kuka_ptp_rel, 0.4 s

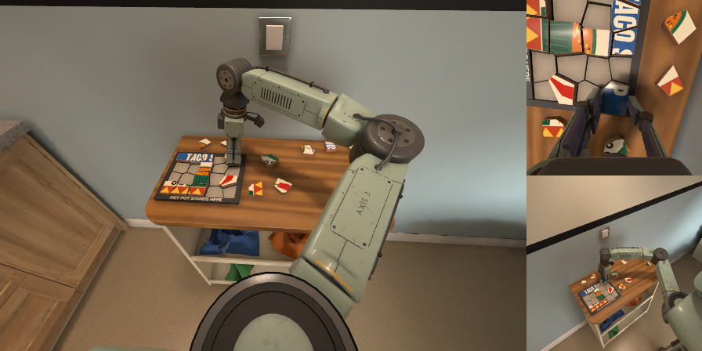R joints 35 101 -83 99 106 -90 -35, 711 163 902, -3 12 -99, 99 17 -1, 43. Torso joints 614. Base. Camera 234 9 1341, 66 8 -75, 12 -99 0

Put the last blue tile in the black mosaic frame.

PTP_REL {A1 0.03, A2 -0.65, A3 -0.51, A4 0.22, A5 -0.70, A6 0.42, A7 -0.01}
GRIP(39.0)
